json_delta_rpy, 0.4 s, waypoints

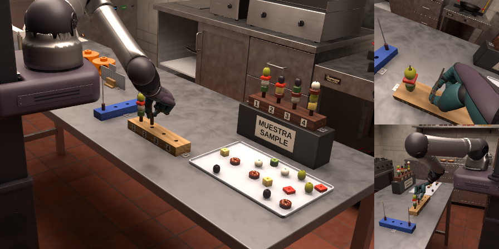R 394 79 79, -4 37 -93, 99 11 0, 1, tips 15 35 124, 16 57 126, 7 45 63, -10 42 56, -22 41 51. Base. Camera -319 -1090 657, 54 74 -41, 82 -57 5

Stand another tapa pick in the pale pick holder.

{"arm": {"position": {"x": 0.6, "y": -1.5, "z": -5.2}, "rotation": {"roll": 0.5, "pitch": 0.4, "yaw": -0.1}, "grip": 0.00, "thumb": {"thumb_x": 1.2, "thumb_y": 8.9, "thumb_z": -3.1}, "index": {"index_x": 1.2, "index_y": -8.1, "index_z": -3.1}, "middle": {"middle_x": 0.0, "middle_y": 0.0, "middle_z": -0.2}, "ring": {"ring_x": -0.5, "ring_y": -0.6, "ring_z": 0.7}, "little": {"little_x": 0.5, "little_y": -0.4, "little_z": 0.5}}, "base": {"forward": -0.1, "left": 0.1, "turn_left": 0.0}}
